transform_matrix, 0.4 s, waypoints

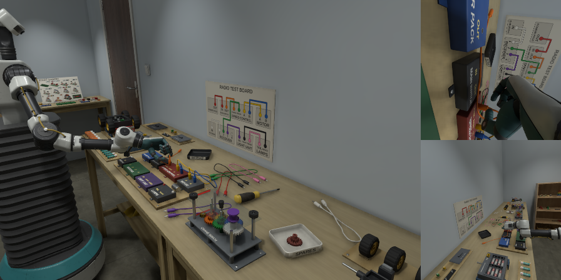R 485 -673 63, 25 -81 -54, 96 26 7, 9, tips 18 30 106, 18 64 108, 7 44 74, -10 40 66, -21 39 59. Base. Camera -60 -1749 533, 56 77 -31, 80 -60 -3
matrix: -0.083 0.964 0.254 0.485 0.534 0.258 -0.805 -0.673 -0.842 0.068 -0.536 0.063; gripper: 0.009; thumb: 0.018 0.030 0.106; index: 0.018 0.064 0.108; middle: 0.007 0.044 0.074; ring: -0.010 0.040 0.066; little: -0.021 0.039 0.059
base: 0.000 0.000 0.000

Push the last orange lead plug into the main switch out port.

matrix: 0.091 0.973 0.212 0.532 0.722 0.082 -0.687 -0.637 -0.686 0.215 -0.695 0.187; index: 0.017 0.063 0.108; middle: 0.007 0.044 0.073
